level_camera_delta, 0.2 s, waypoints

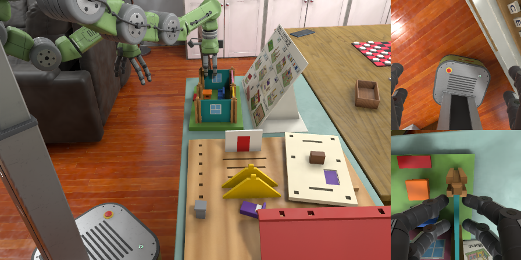R 40 574 1260, 0 100 1, 5 -1 100, 15, tips 18 -16 147, 18 16 147, -18 16 147, -18 -16 147. L -280 552 1195, 0 100 0, 82 0 -58, 126, tips 18 74 147, 18 -74 147, -18 -74 147, -18 74 147. Base. Camera 679, -2 57 82, 100 4 0

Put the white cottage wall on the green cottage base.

R500486500500500500501t500500500i500500500m500500500r500500500 L500500500500500500500 B500500500
